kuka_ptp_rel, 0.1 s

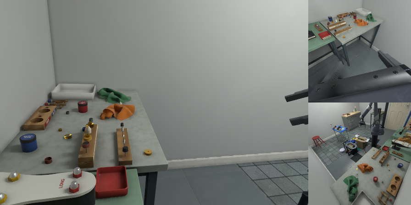R joints 83 18 115 62 70 29, 277 -274 1058, 81 15 -56, 38 -87 31, 110. Torso joints 525. Base. Camera 197 415 1242, 66 -67 -35, -69 -72 8

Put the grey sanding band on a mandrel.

SET_base({forward 8.2, left -13.8, turn_left 1.12})
